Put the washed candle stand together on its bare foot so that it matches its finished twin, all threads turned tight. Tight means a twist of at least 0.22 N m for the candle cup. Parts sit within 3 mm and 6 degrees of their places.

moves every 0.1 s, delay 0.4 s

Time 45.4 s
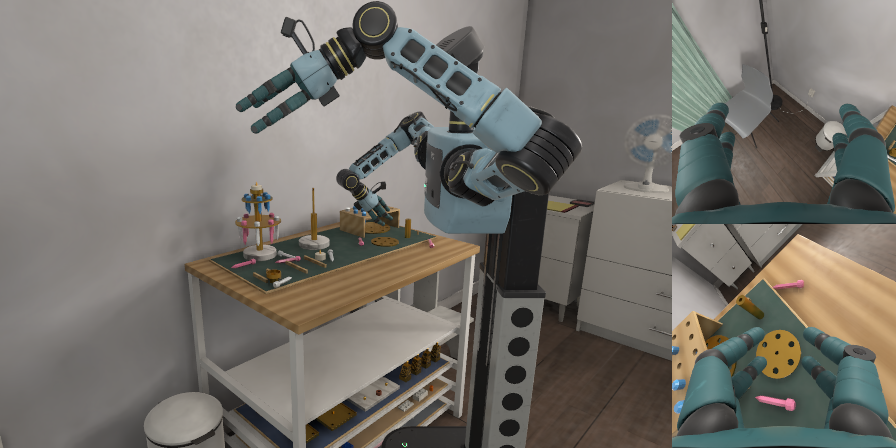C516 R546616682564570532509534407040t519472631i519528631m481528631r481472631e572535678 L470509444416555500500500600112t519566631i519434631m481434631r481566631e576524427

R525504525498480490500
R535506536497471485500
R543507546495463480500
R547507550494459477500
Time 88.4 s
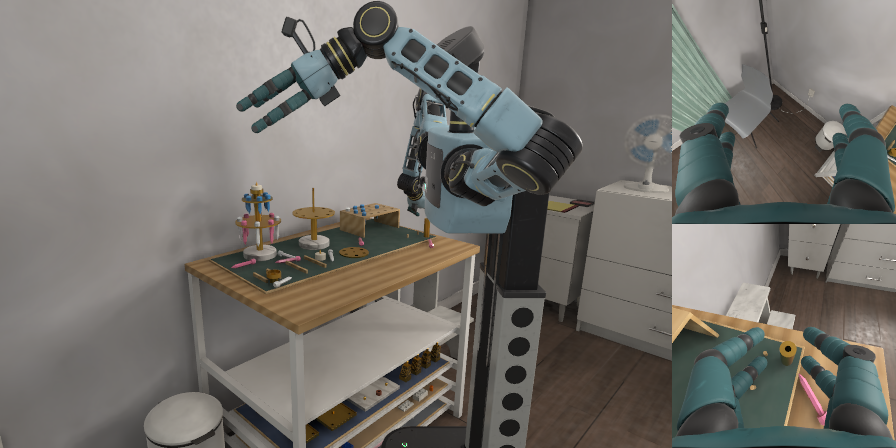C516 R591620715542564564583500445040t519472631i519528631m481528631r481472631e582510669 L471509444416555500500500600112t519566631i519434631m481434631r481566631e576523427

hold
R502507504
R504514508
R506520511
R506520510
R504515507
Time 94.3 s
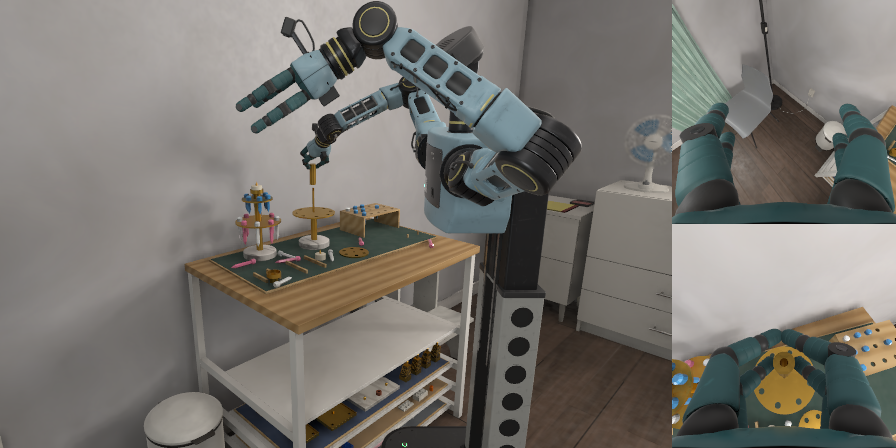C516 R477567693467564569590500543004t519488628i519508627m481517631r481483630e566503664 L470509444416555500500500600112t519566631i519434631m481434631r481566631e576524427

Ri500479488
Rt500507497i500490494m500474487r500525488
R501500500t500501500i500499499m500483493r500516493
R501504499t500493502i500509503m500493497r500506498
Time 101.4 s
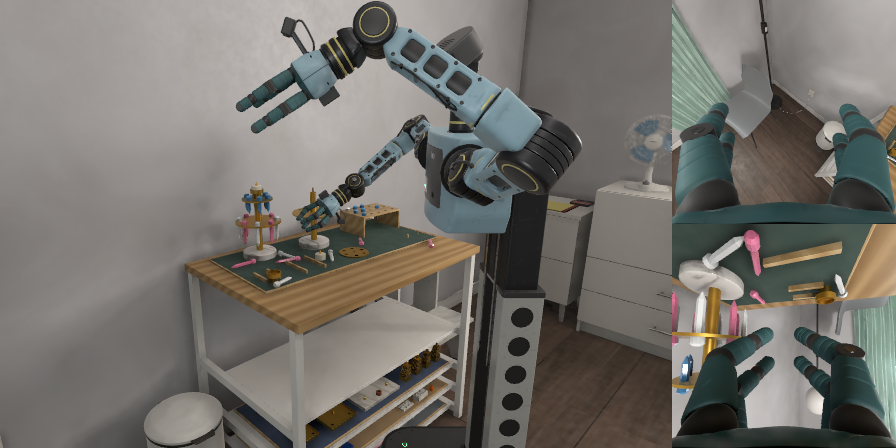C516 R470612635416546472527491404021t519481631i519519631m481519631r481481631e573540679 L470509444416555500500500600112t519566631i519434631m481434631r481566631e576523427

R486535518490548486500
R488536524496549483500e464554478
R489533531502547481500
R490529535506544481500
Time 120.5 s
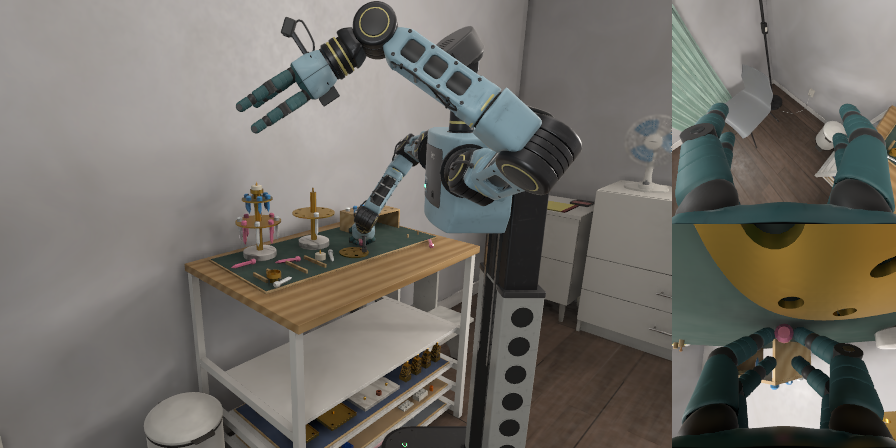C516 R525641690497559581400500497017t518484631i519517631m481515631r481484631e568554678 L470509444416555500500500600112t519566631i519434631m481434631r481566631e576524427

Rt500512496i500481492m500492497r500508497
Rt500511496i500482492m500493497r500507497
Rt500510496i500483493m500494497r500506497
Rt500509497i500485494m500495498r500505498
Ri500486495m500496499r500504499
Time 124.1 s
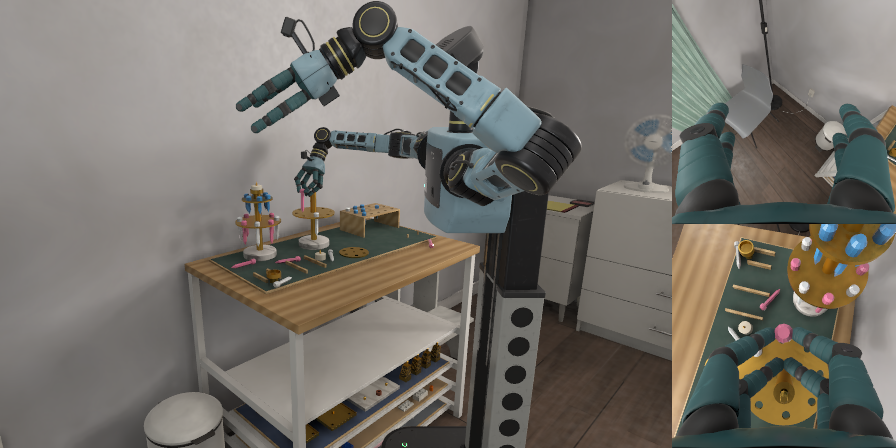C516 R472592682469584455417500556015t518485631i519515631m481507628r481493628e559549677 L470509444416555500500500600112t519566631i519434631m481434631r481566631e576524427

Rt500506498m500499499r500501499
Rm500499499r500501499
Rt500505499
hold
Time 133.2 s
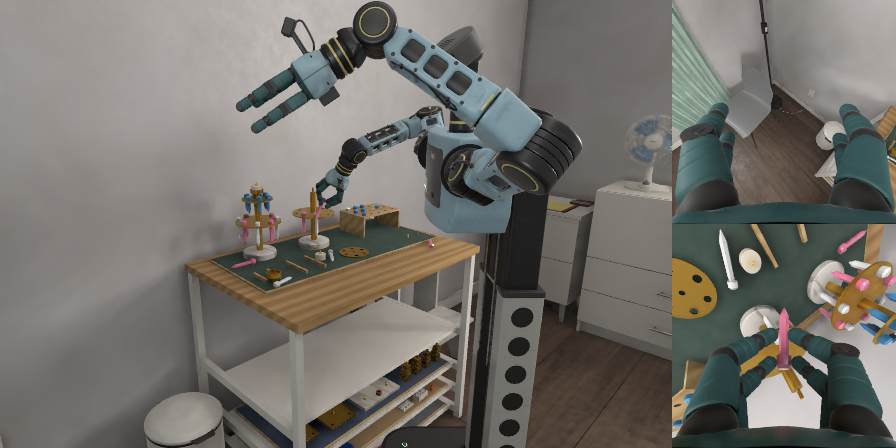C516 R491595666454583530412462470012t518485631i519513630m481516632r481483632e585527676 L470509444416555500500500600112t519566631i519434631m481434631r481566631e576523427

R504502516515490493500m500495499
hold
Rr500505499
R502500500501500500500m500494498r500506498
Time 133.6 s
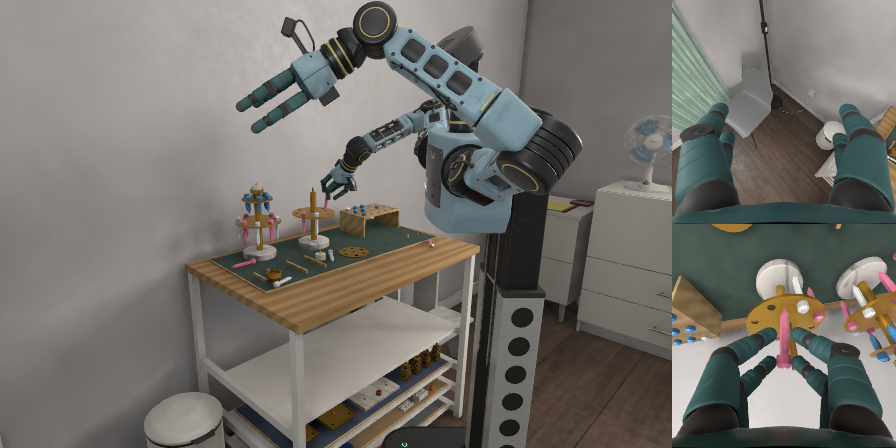C516 R495593677456576547422493438013t518485631i519514631m481516632r481484632e587522674 L470509444416555500500500600112t519566631i519434631m481434631r481566631e576523427

hold
hold
Rm500494498
Rm500493498r500507497
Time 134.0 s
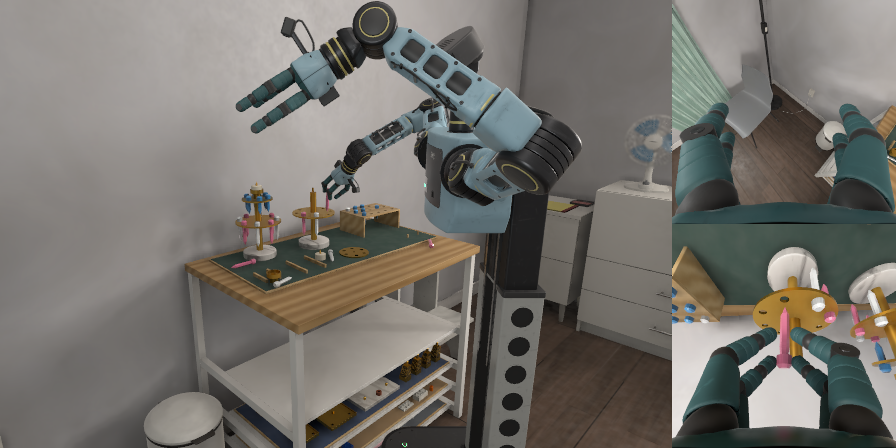C516 R496593679456575550424500434013t518485631i519514631m481516632r481484632e586521674 L470509444416555500500500600112t519566631i519434631m481434631r481566631e576523427

R500501500498500498500
R500504499497500496500m500493497
R500508499497500496500m500492497r500507497
R501513500
R501521500m500492497r500508497
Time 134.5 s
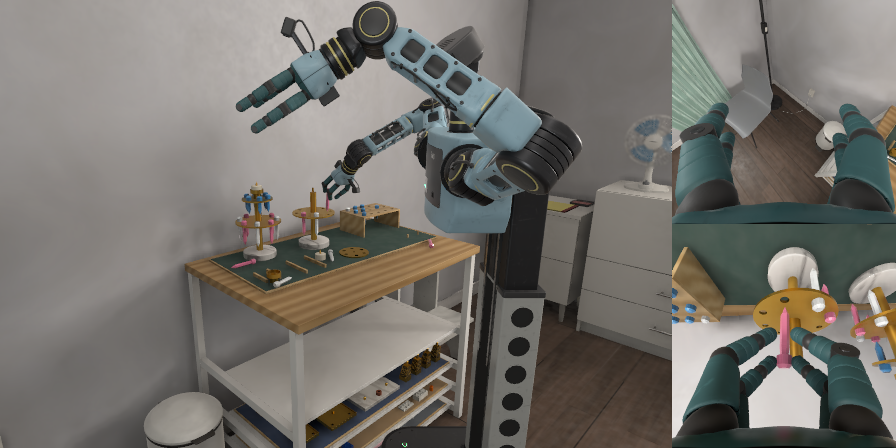C516 R496593679457575550424500435013t518485631i519514631m481516632r481485632e586521674 L470509444416555500500500600112t519566631i519434631m481434631r481566631e576523427

R501529500499500500500
R501538500m500491497
R501543500
R501538500r500509497
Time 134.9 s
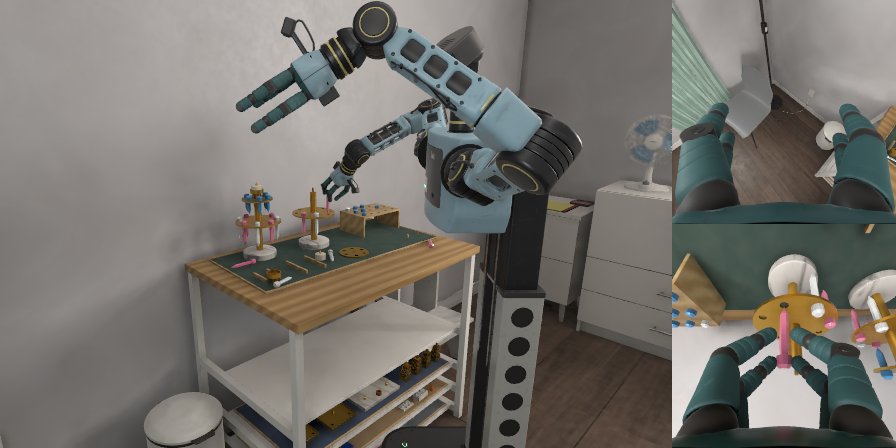C516 R496596679459578548424501435013t518485631i519514631m481516632r481484631e584523675 L470509444416555500500500600112t519566631i519434631m481434631r481566631e576523427

R502530499t500494500i500506500m500497497r500503497
R502517499t500490500i500511500m500504498r500496498
Rm500505498r500495498
Rm500506499r500494499
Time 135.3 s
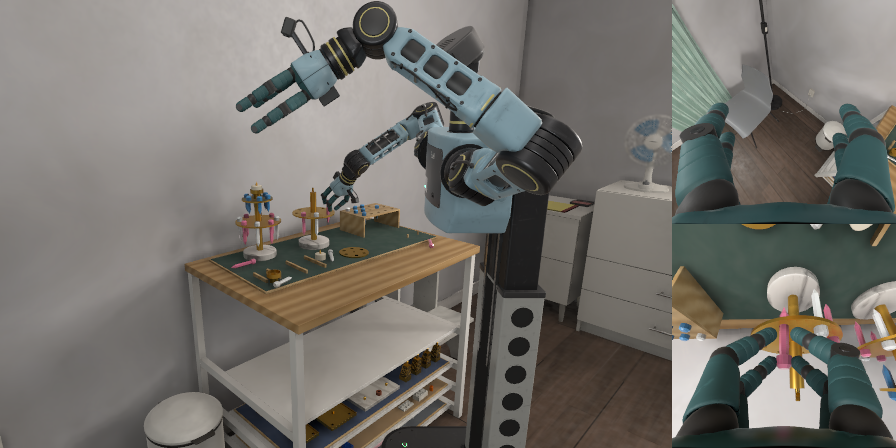C516 R495608679459578548424500435013t518485631i519514631m481515631r481484631e580528677 L470509444416555500500500600112t519566631i519434631m481434631r481566631e576523427

R501501500m500506501r500494501
Rm500505502r500495502
hold
Rm500502501r500498501
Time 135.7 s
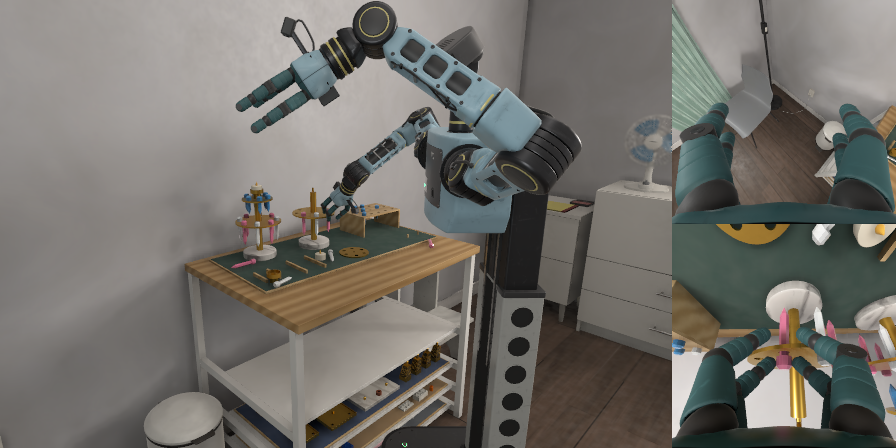C516 R496613678459578548424500435032t518476631i519524631m481520630r481480629e578531677 L470509444416555500500500600112t519566631i519434631m481434631r481566631e576524427

Rm500501500
hold
hold
R501499500
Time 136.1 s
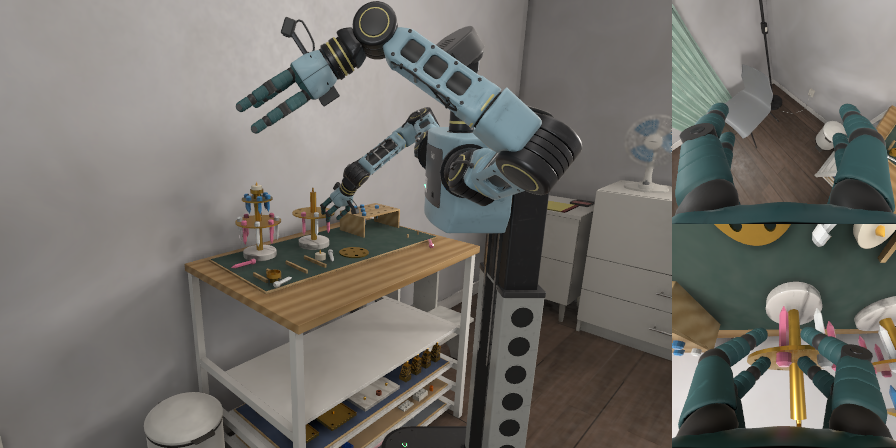C516 R495614678459578548424500435034t518475631i519525631m481525631r481475631e578531677 L470509444416555500500500600112t519566631i519434631m481434631r481566631e576523427

hold
R501499501
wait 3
R502493498
R503487496t500501500i500499500m500499500r500501500
R504482492498503498500t500505499i500493499m500494499r500507499
R504482487496507496500t500501500i500499500m500499500r500501500
R504491476493514494500t500505499i500494499m500494499r500506499
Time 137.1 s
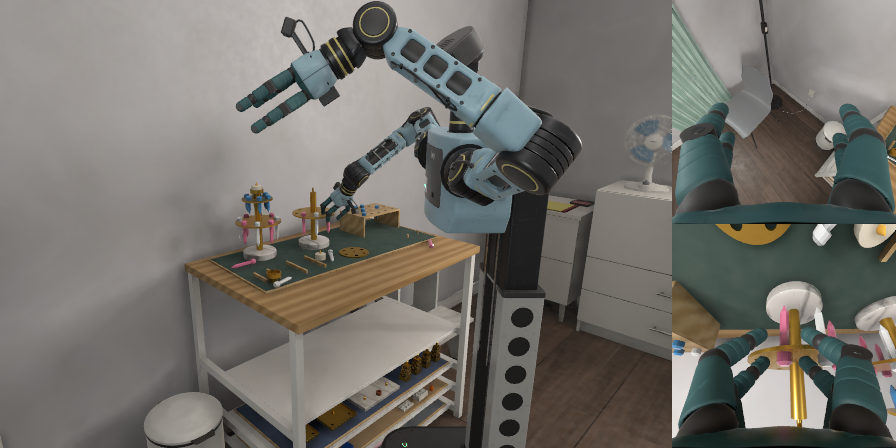C516 R496614679459578548424500435034t518475631i519525631m481525631r481475631e578530677 L470509444416555500500500600112t519566631i519434631m481434631r481566631e576524427

R504503466490520493500t500499500i500501500m500501500r500499500
R503522464489524494500
R500537468489527495500
R496553479491529497500
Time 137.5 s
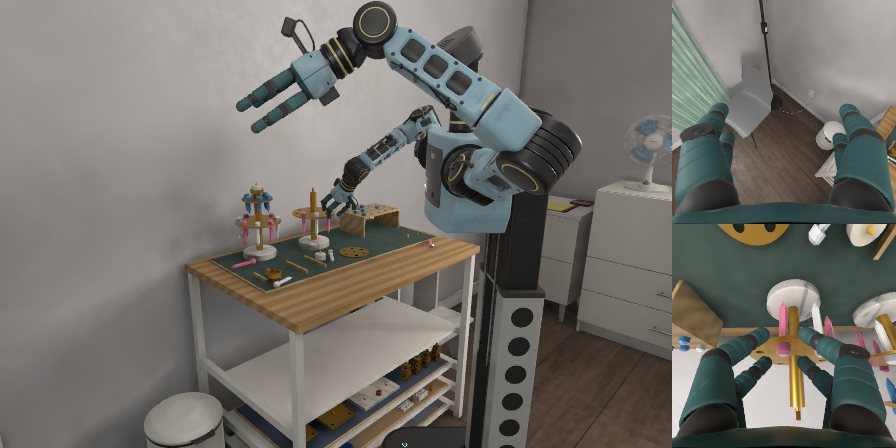C516 R497609676463580548422501438028t518478631i519522631m481522631r481479631e579530677 L471509444416555500500500600112t519566631i519434631m481434631r481566631e576523427

R491560490492530498500
R491554497495526498500
R493541501497520499500
R496524501
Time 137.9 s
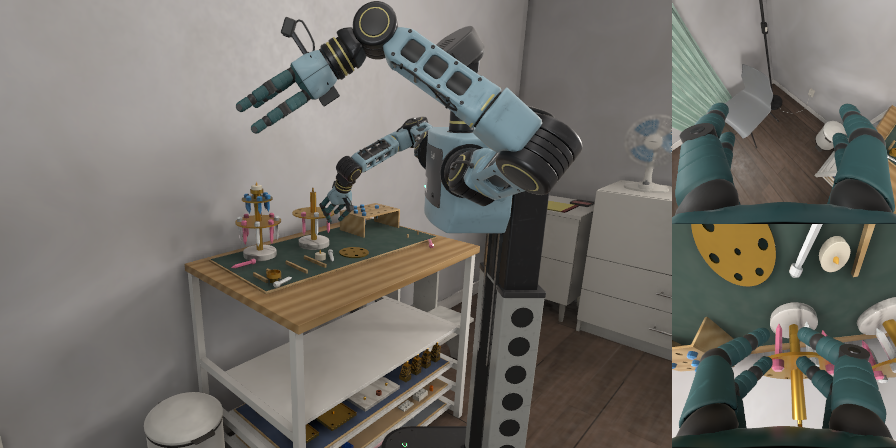C516 R497615666480587545409500459029t518478631i519522631m481522631r481478631e569545679 L470509444416555500500500600112t519566631i519434631m481434631r481566631e576523427

R499512501
hold
hold
hold
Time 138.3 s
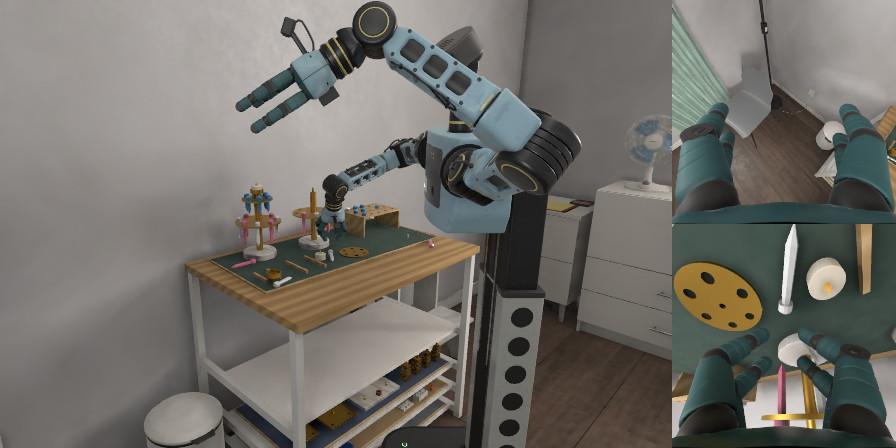C516 R495631665494590544401501485029t518477631i519523631m481523631r481478631e561559676 L470509444416555500500500600112t519566631i519434631m481434631r481566631e576524427

hold
hold
R501504501500501500500
R501509502
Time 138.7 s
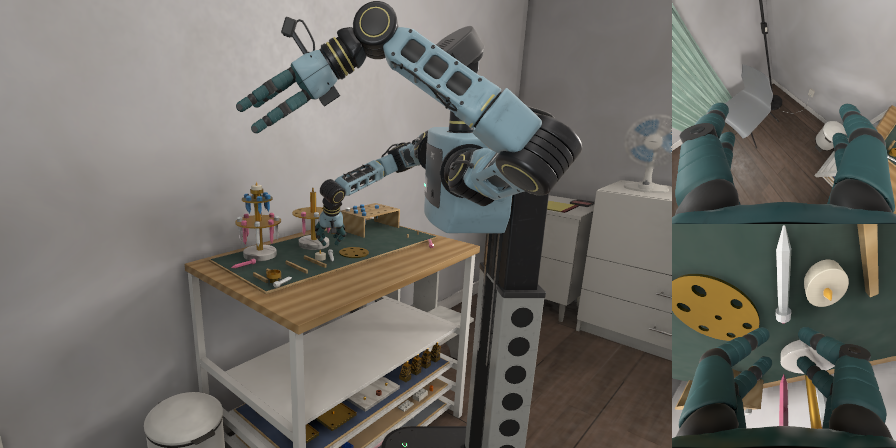C516 R494633665495590544401500488029t518477631i519523631m481523631r481478631e561560676 L470509444416555500500500600112t519566631i519434631m481434631r481566631e576524427

R501516503
R501520504
R501519505
R500516504
R501510502
hold
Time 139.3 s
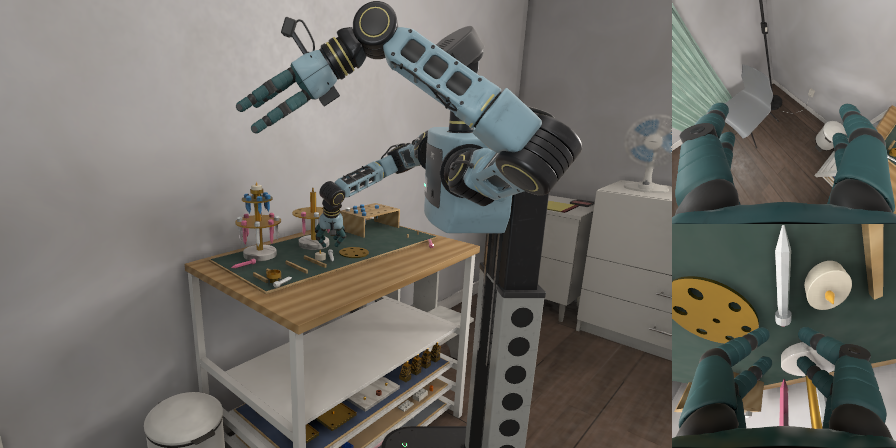C516 R494637665496590544401501489029t518477631i519523631m481523631r481478631e560562675 L470509444416555500500500600112t519566631i519434631m481434631r481566631e576524427

R501502501
Rt500504500i500496500m500496500r500504500
hold
Rt500505500i500496500m500496500r500504500
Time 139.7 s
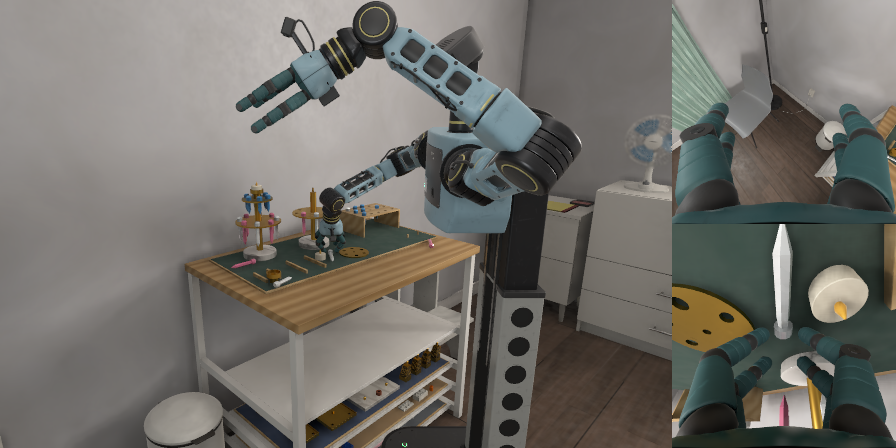C516 R494641666496590544401501489029t518477631i519523631m481523631r481478631e560564675 L470509444416555500500500600112t519566631i519434631m481434631r481566631e576524427

Rt500504500i500496500m500496500r500504500
Rt500504500i500496500m500496500r500504500
Rt500503500i500496500m500496500r500504500
Rt500504498i500494498m500495498r500505498
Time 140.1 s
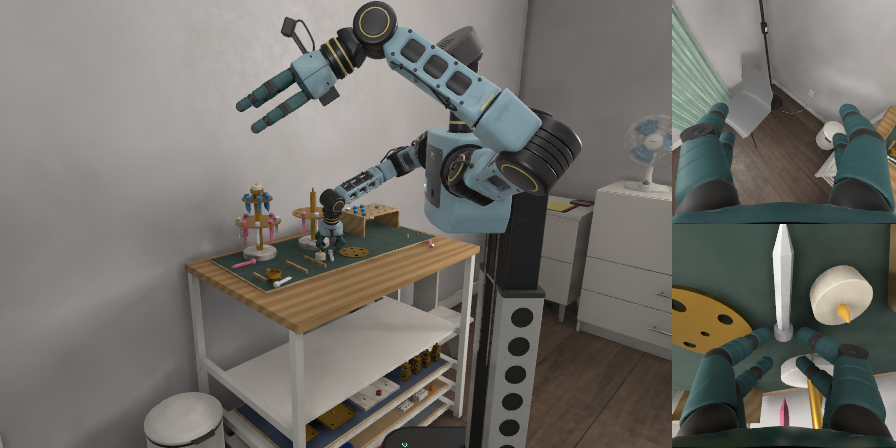C516 R494642666495590544401500489023t518481631i519520631m481520631r481481631e560564675 L470509444416555500500500600112t519566631i519434631m481434631r481566631e576524427

Rt500511495i500483493m500485493r500515493
Rt500516492i500474487m500477488r500523488
Rt500514494i500476489m500482491r500519491
Rm500488494r500512494
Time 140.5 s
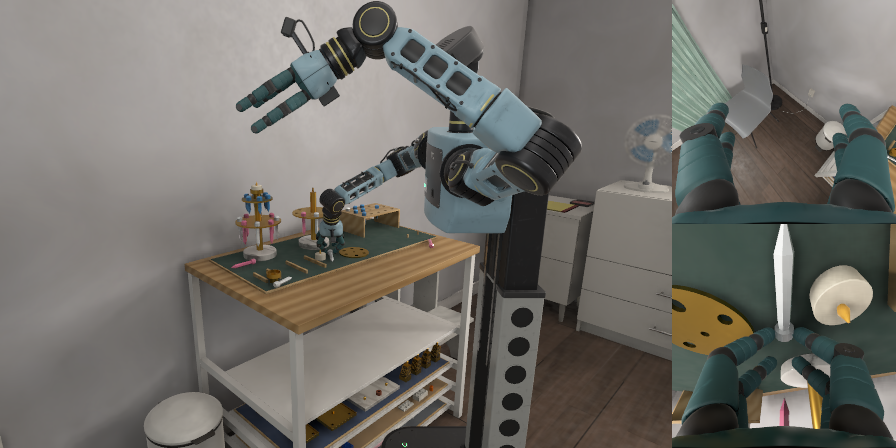C516 R494642666495590544401500489017t518484631i519517631m481515630r481486631e560564675 L470509444416555500500500600112t519566631i519434631m481434631r481566631e576524427

Rm500489495r500511495
Rt500513495i500477489
Ri500478490r500510495
Rt500512495i500479490m500490495
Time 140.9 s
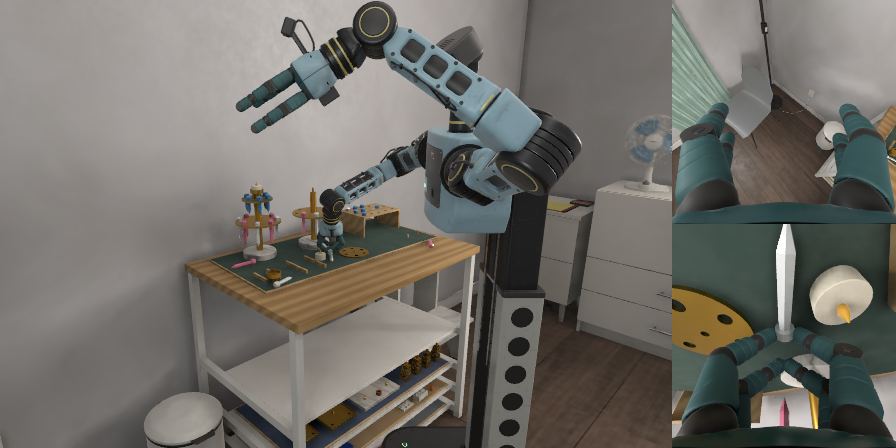C516 R494642666495590544401500489013t518486630i519516630m481506627r481495627e560564675 L470509444416555500500500600112t519566631i519434631m481434631r481566631e576524427

R501498500t500511496i500480491m500491496r500509496
R501492500
R502484500502500502500m500492496r500508496
R506475499510497507500i500481491
R510470499519493513500t500510496i500482492m500493496r500507496
R516469501529489520500t500510497m500493497r500507497
R518471503536486525500
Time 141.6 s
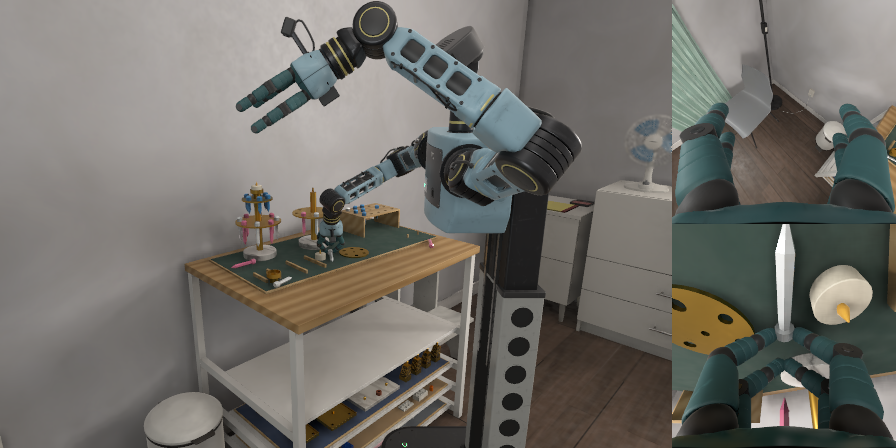C516 R494640666495590544401500489014t518486630i519516630m481506627r481495627e560563675 L470509444416555500500500600112t519566631i519434631m481434631r481566631e576524427

R519471507538483529500
R519470511539481531500i500483493m500494497r500506497
R520464517537478532500t500509497i500484494m500495498r500505498
R520458522536475532500t500508497i500486494m500496498r500504498
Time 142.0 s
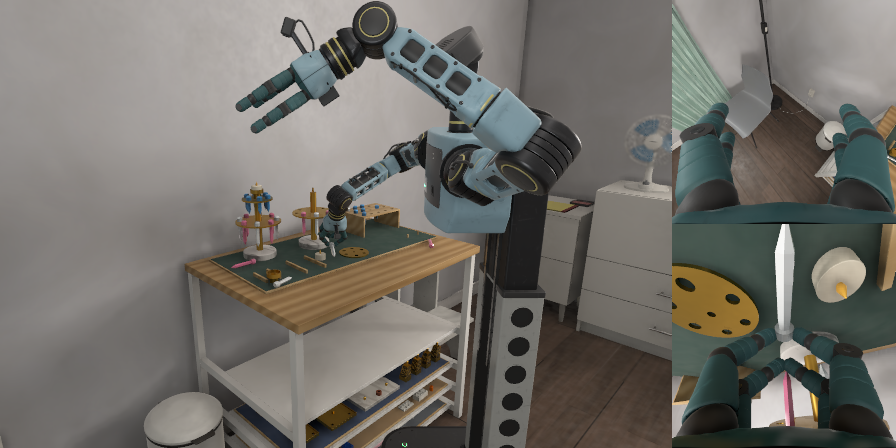C516 R497632667480577560402490480014t518486630i519515630m481506627r481495627e564558677 L470509444416555500500500600112t519566631i519434631m481434631r481566631e576524427

R520447528534471530500t500507498i500487495m500497499r500503499
R518439532533467528500m500498499r500502499
R514433536532463525500i500488495
R507432538531461523500t500506498i500489496m500499500r500501500e512443497
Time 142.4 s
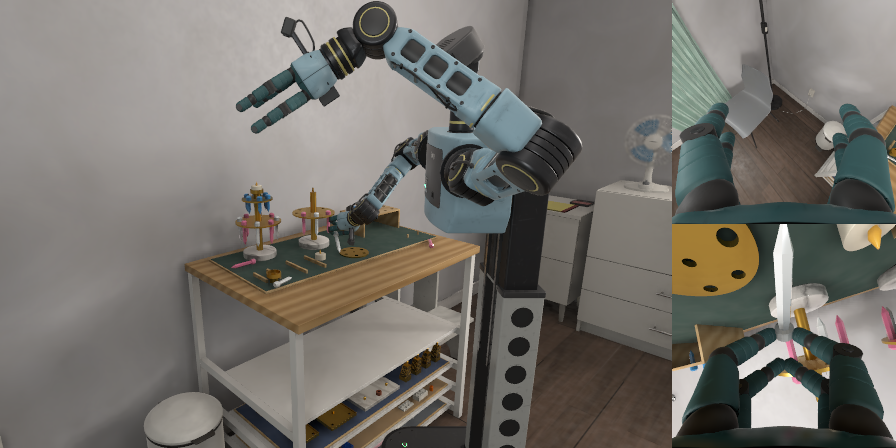C516 R502621672447537577415474454014t518486630i519516631m481507627r481494627e569554678 L470509444416555500500500600112t519566631i519434631m481434631r481566631e576524427

R496441539530460520500e507461496
R486454539528461517500i500490497m500499500r500500499
R480473534523468513500t500505498i500491497m500500499
R479488526517477510500m500501500r500499500
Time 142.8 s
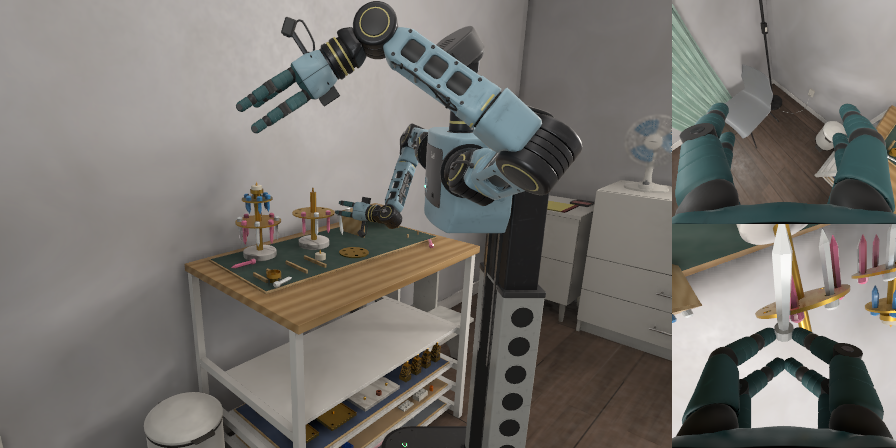C516 R506602682419492559445474421014t518485631i519516630m481507628r481494628e573537678 L470509444416555500500500600112t519566631i519434631m481434631r481566631e576523427

R485497516510487506500
Rt500506498i500489496m500498500r500502500
Rt500507497i500487495m500496498r500504498
R500499500501500500500t500508497
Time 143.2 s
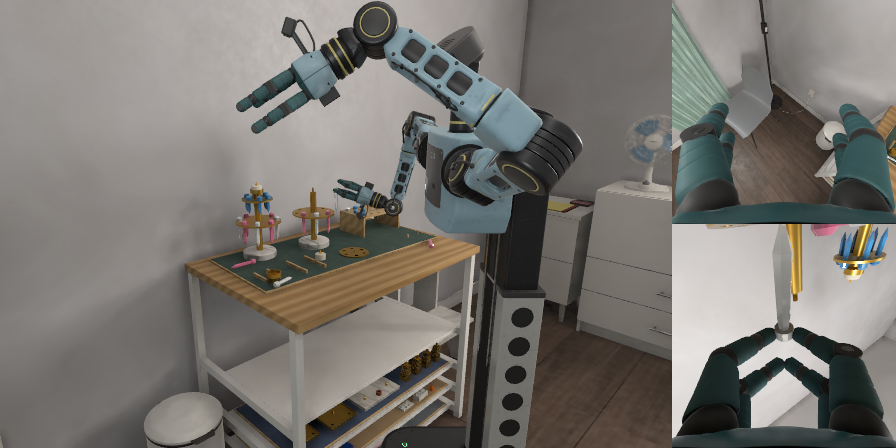C516 R501588692408465517484493402015t518485631i519516631m481508628r481493628e574535678 L471509444416555500500500600112t519566631i519434631m481434631r481566631e576524427

Ri500486495m500496498r500504498
hold
R501501500t500509498m500496499r500504499
R500504500
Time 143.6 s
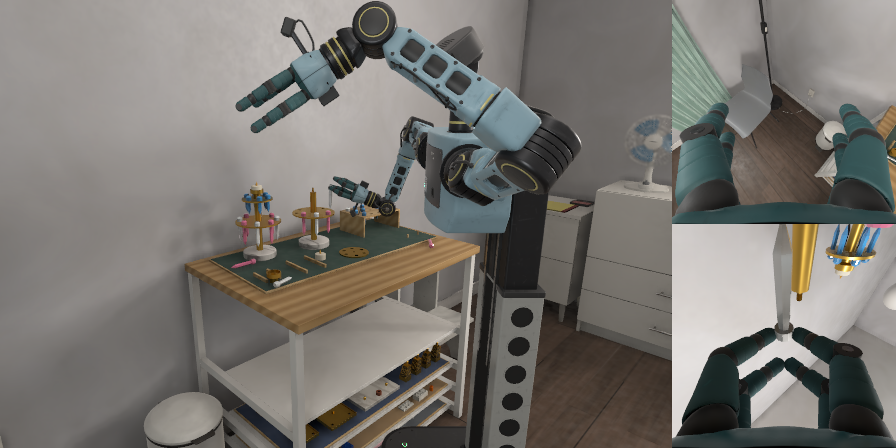C516 R498587695408461507492499400014t518485630i519516631m481507627r481494627e574538679 L470509444416555500500500600112t519566631i519434631m481434631r481566631e576523427

R500509499
R499515499t500508497i500487495m500497499r500503499
R500519499500500498500t500505498i500490496m500501500r500499500
R499520500500500491500t500504498i500492497m500503501r500498501
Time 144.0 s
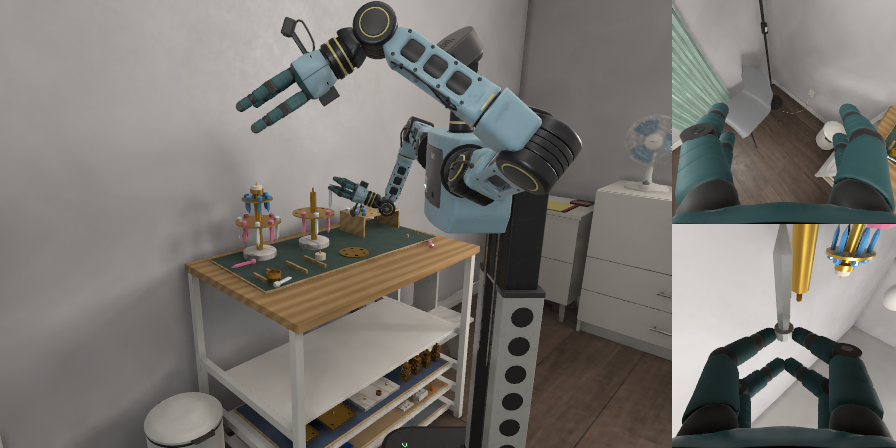C516 R498588695408461508492499400014t518486631i519516631m481507628r481494628e574538679 L470509444416555500500500600112t519566631i519434631m481434631r481566631e576523427

R499519500499500481500t500503499i500494498m500504501r500496501
R497518500498500469500t500503499i500495498m500504501r500496501
R496518500497500460500t500504499i500493498m500501501r500498501
R496518499497500459500t500506498i500491497m500498500r500502500
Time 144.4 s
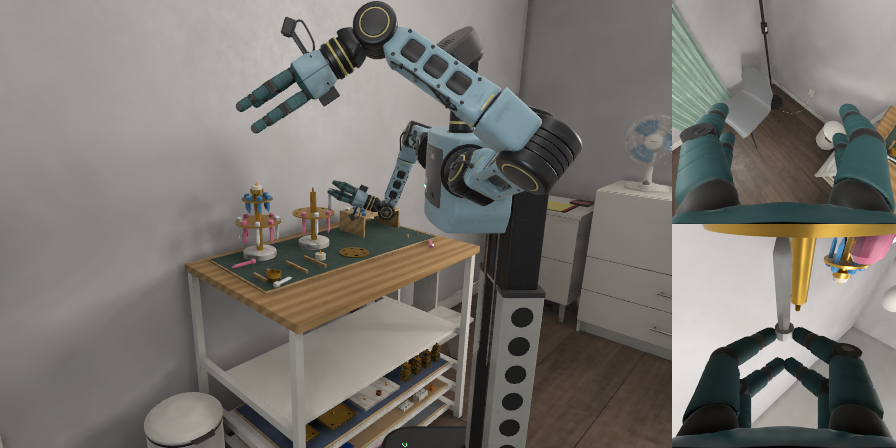C516 R497593695407463507492500400015t518485631i519516631m481508628r481493628e573542679 L470509444416555500500500600112t519566631i519434631m481434631r481566631e576523427

R497518499497500464500t500507498i500489497m500496499r500504499
R499519499498500475500
R499519500t500505498i500492497r500502499
R501515500t500501499i500498499m500501500r500499500
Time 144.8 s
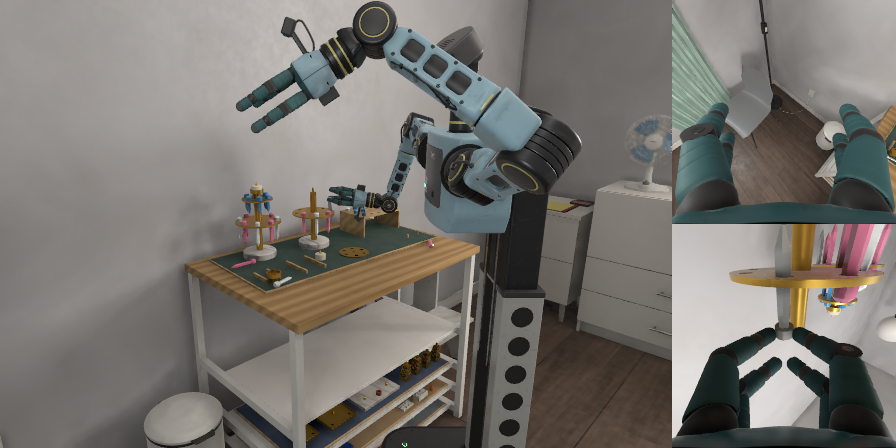C516 R495601695400503508492500400014t518485631i519516631m481510629r481491629e574530677 L470509444416555500500500600112t519566631i519434631m481434631r481566631e576523427

R501509500500499498500t500498500i500502500m500503501r500497501
Rt500496500i500504500m500505501r500495501
R501500500t500495500i500505500m500507501r500493501
Rt500490500i500510500m500513501r500487501
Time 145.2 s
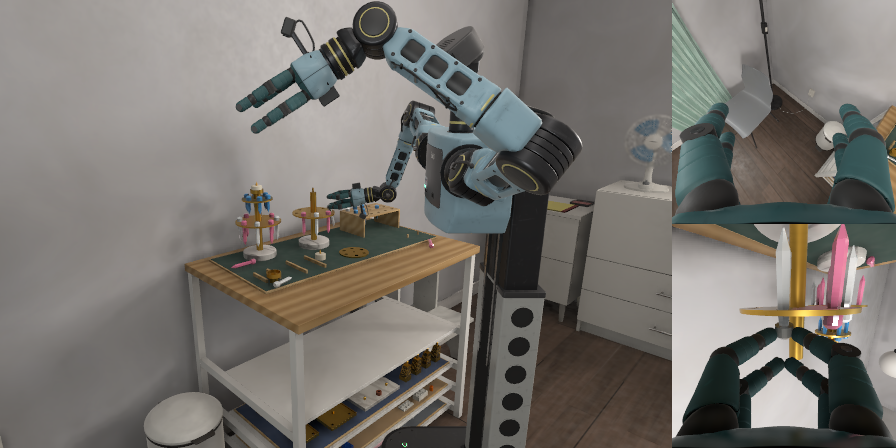C516 R495607695402519508492500400015t518485631i519516631m481508628r481492628e573525676 L470509444416555500500500600112t519566631i519434631m481434631r481566631e576523427

Rt500493500i500507500m500512501r500487501
Ri500504500r500490501
Rm500505501r500494501
Rm500503501
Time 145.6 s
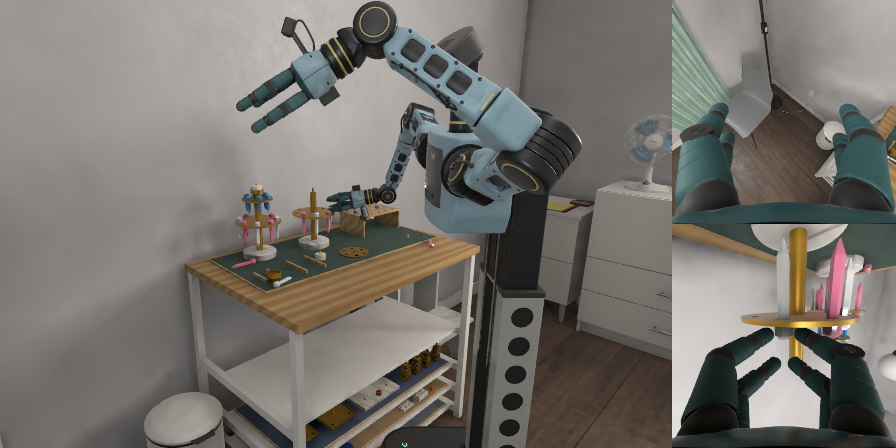C516 R495607695402519507493500400025t518479631i519521631m481515630r481486630e573525676 L470509444416555500500500600112t519566631i519434631m481434631r481566631e576523427

hold
hold
R500499499
Rt500506500i500494500m500494500r500506500
Rt500503499i500496499m500497499r500503499
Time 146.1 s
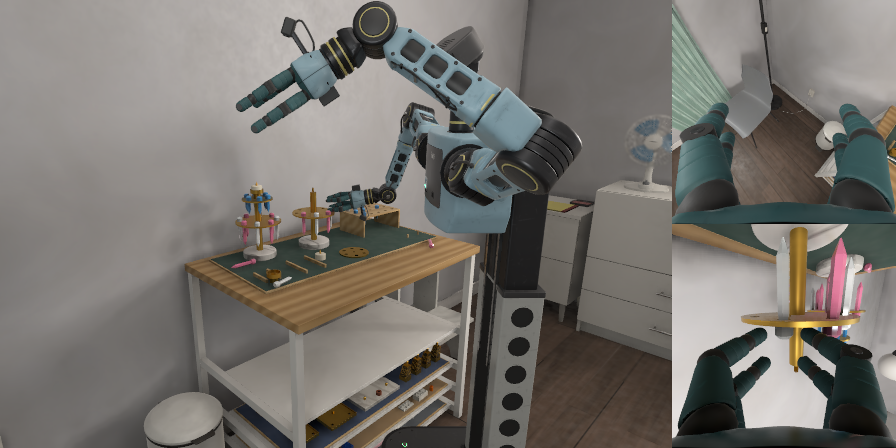C516 R495607695402519507493500400034t518475631i519525631m481525631r481476631e573525676 L470509444416555500500500600112t519566631i519434631m481434631r481566631e576523427

Rt500510497i500484495m500485495r500515495
Rt500504500i500495500m500495500r500504500
Ri500497501
Rt500496502i500504502m500500503r500500503
Rt500499500i500500501m500500501r500500501
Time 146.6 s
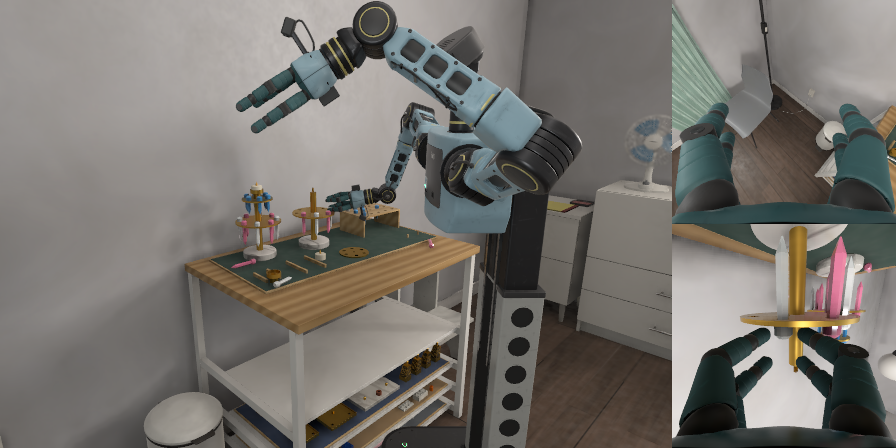C516 R495607695402519507493500400024t518480630i519519630m481520630r481481630e573525676 L470509444416555500500500600112t519566631i519434631m481434631r481566631e576523427

Rt500510497i500485494m500486495r500514495
Rt500520492i500472486m500474486r500526487
Rt500499500i500499500m500499500r500500501
Rt500506498i500488496m500495499r500504499
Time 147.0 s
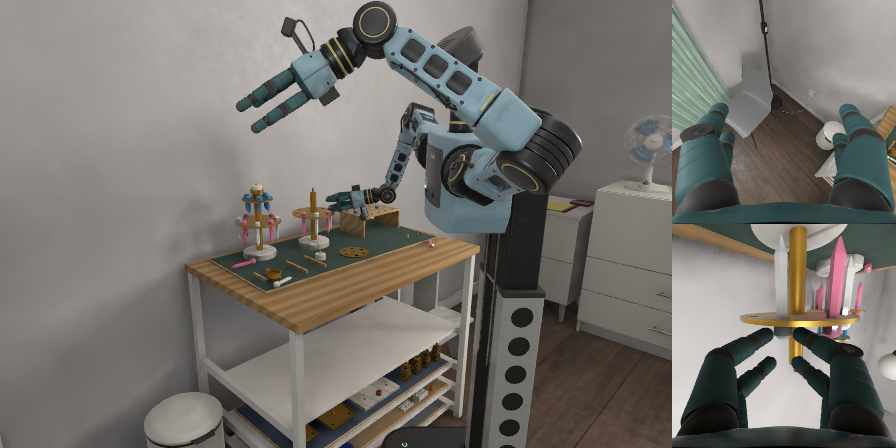C516 R495607695402519507493500400021t518480631i519518631m481516631r481484631e573525676 L470509444416555500500500600112t519566631i519434631m481434631r481566631e576523427

Rt500513495i500478490m500486493r500514493
R501499499500501500500t500517493i500474487m500481489r500519489
R501499495500505500500i500476488m500483491r500517491
R501499489500511500500t500514495i500479490m500486493r500514493
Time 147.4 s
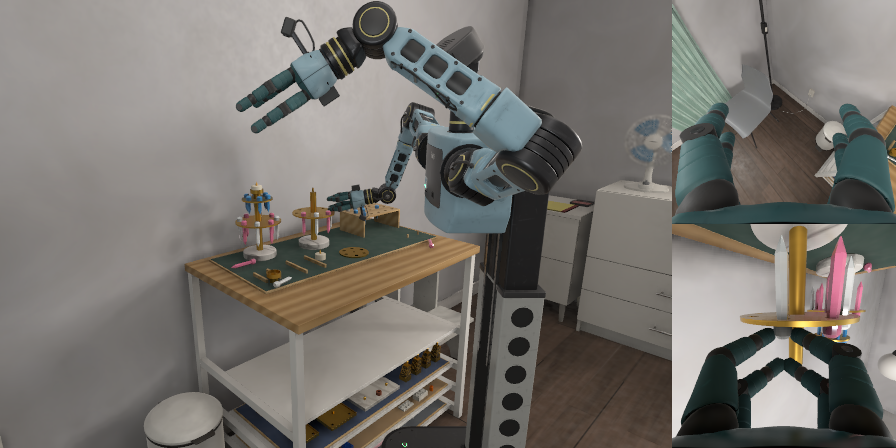C516 R495607695402519507493500400016t518483630i519514630m481507628r481492629e573525676 L470509444416555500500500600112t519566631i519434631m481434631r481566631e576523427

R500499478500521501500t500509497i500486494m500494497r500507497
R497498468500530501500t500505499i500492498m500499500r500501500
R492499461500538501500i500491497m500498499r500503499
R485500458500542500500t500507498i500489496m500496498r500505498
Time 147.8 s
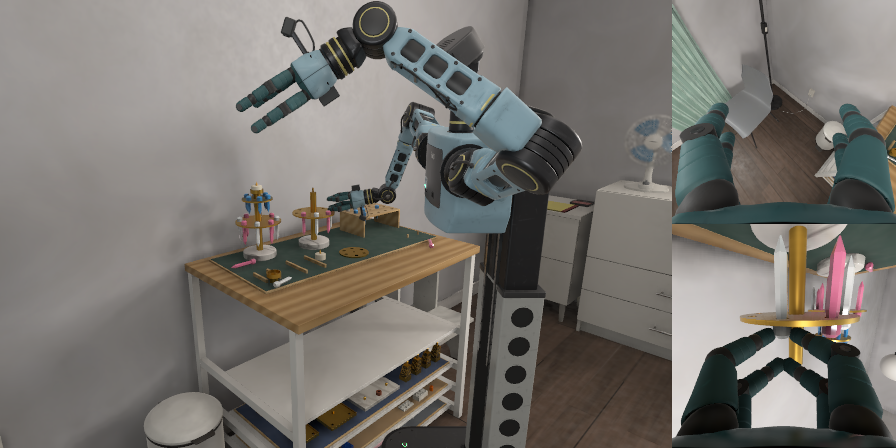C516 R495607694403519511488500401013t518484630i519513630m481505628r481494628e573525676 L470509444416555500500500600112t519566631i519434631m481434631r481566631e576523427

R478502460499544499500t500507498i500490496m500495498
R473502465499544498500t500506498m500494497r500507497
R472502473499539498500t500503500i500498500m500495499r500505498
R475502480499533498500t500500501i500501501m500497499r500503499
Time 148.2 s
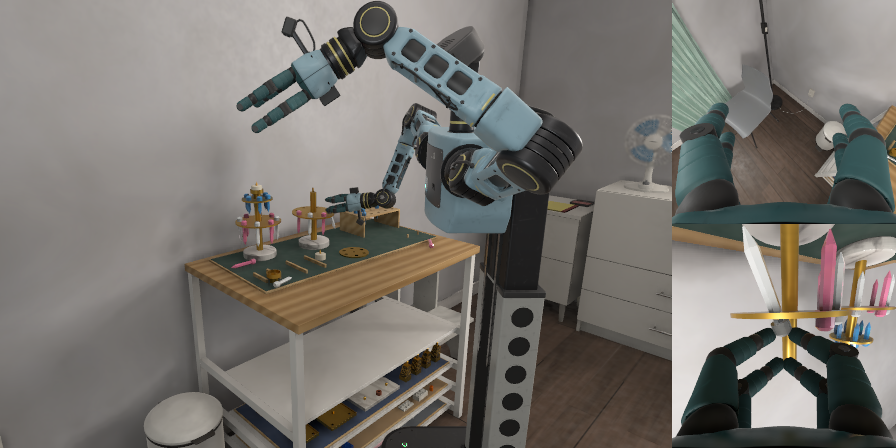C516 R492606684412517545455499411007t518486630i519509629m481506628r481493629e574530677 L471509444416555500500500600112t519566631i519434631m481434631r481566631e576523427

R482502487499522498500t500499501m500499500r500501500
R489501492499513499500i500504502m500503501r500498501
R496500496499506500500t500499501i500505502m500504501r500497501
R500499499t500498501i500505502m500504501r500496501
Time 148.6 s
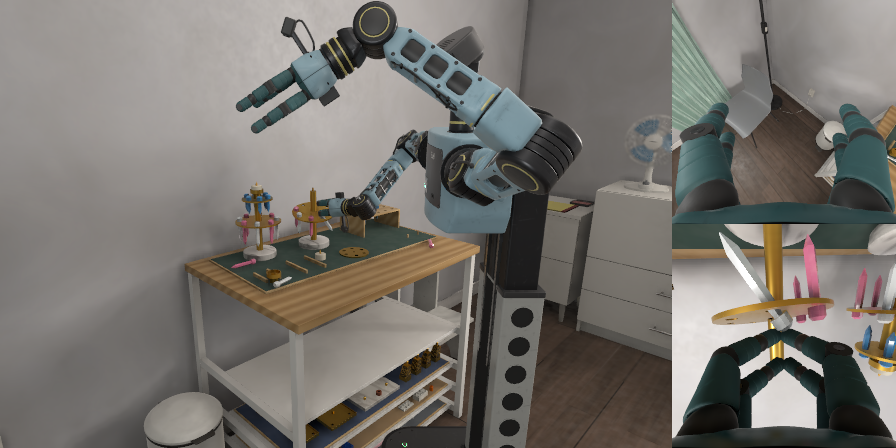C516 R484607676442518579419500441000t518490629i519505628m481506629r481493629e567557677 L470509444416555500500500600112t519566631i519434631m481434631r481566631e576523427

Ri500504501m500504501
Ri500504501r500497501
Rt500496501i500506501m500505501r500495501
Rt500491501i500511501m500510501r500490501
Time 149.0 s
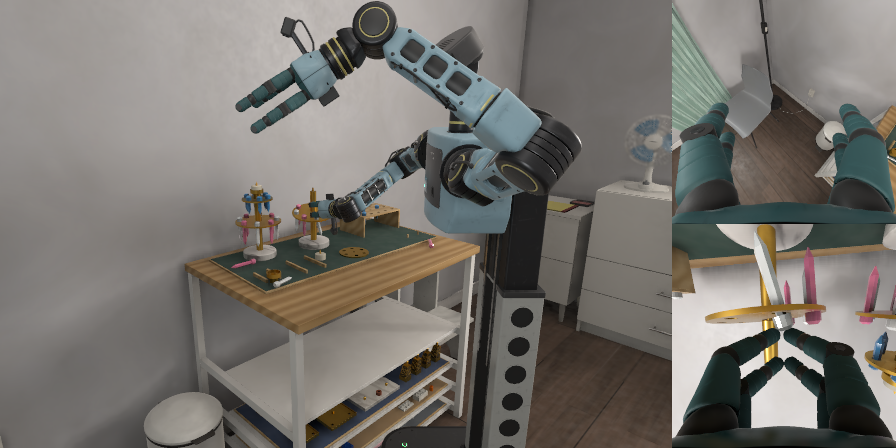C516 R482607674448519583415500447004t518488630i519509630m481509630r481491630e563565675 L470509444416555500500500600112t519566631i519434631m481434631r481566631e576524427

Rt500489501i500513501m500513501r500487501
Rt500490500i500511500r500489500
hold
Rt500498500m500503500
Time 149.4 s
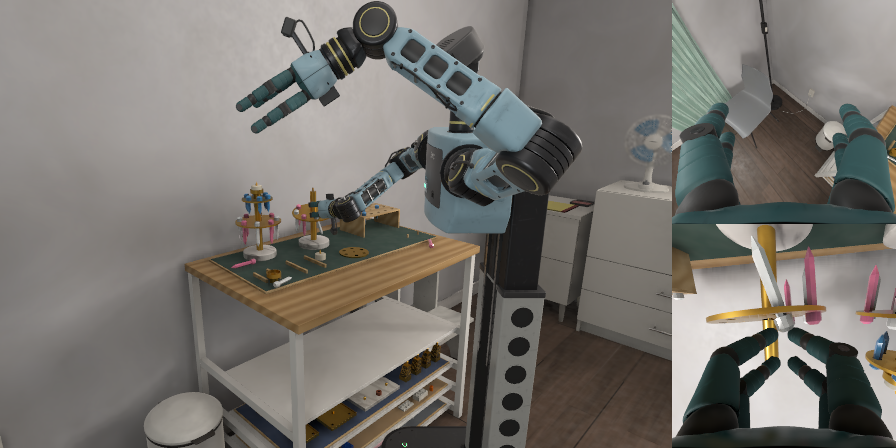C516 R482607674448520583415500447015t518484631i519514631m481514631r481486631e563565675 L470509444416555500500500600112t519566631i519434631m481434631r481566631e576524427

Ri500501500
hold
hold
R504495497
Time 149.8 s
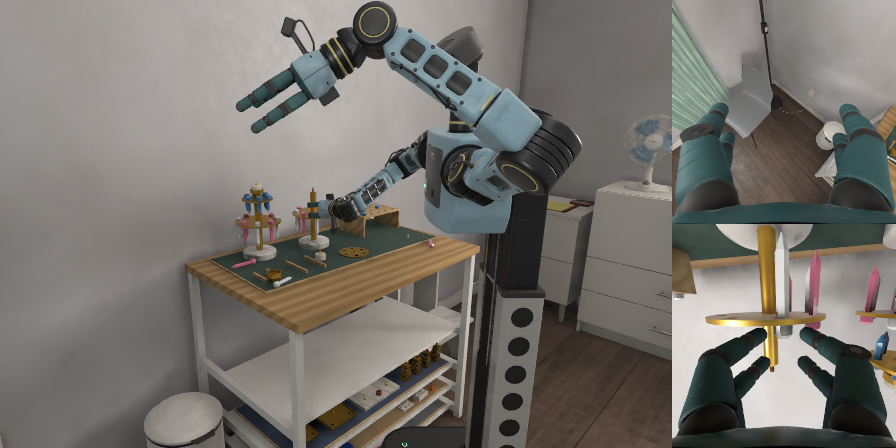C516 R482607674448519583415500447034t518475632i519525631m481525631r481475631e563565675 L470509444416555500500500600112t519566631i519434631m481434631r481566631e576524427

R505490492t500501500m500499500
R503489482495499502500t500505499i500494499m500493499r500506499
R498492472489499503500t500503500i500497500m500498500r500503500
R488504457479498506500t500505499i500493499m500493499r500506499
R479516446470499509500t500499500i500501500m500501500r500500501
R472526436464502511500i500501500
R470530430462505511500
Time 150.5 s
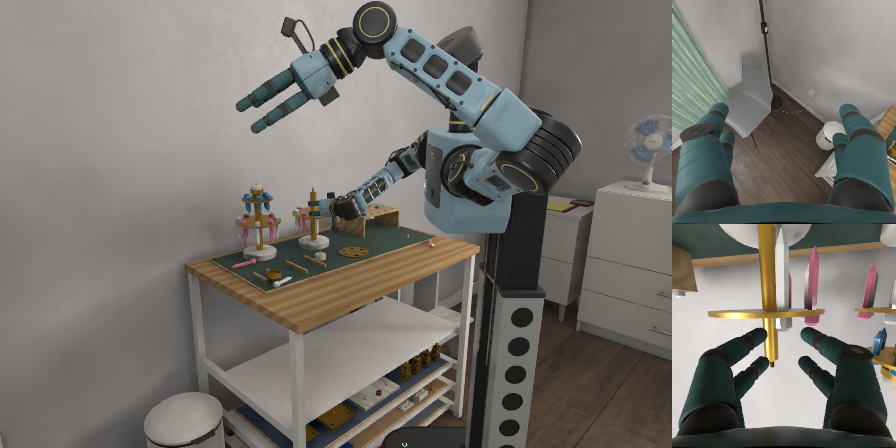C516 R482604670448522582415497447028t518478631i519522631m481521631r481478631e562565675 L470509444416555500500500600112t519566631i519434631m481434631r481566631e576524427

R470530426462508511500r500499500
R471529424462510510500
R472527423462512508500e468542447
R473526422463514506500e468536443
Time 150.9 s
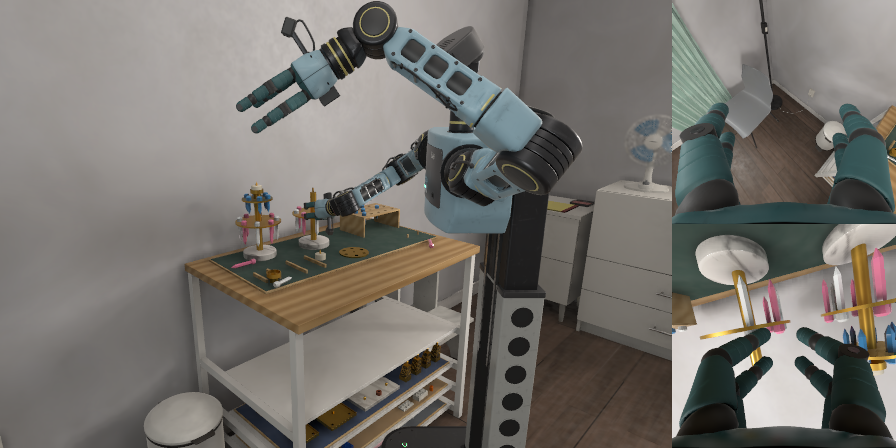C516 R475611652446543572416471454028t518477631i519522631m481522631r481478631e556577668 L470509444416555500500500600112t519566631i519434631m481434631r481566631e576523427

R474525421463516504500e469530439
R475524420464517503500
R476523419465518501500
R477522419466520500500
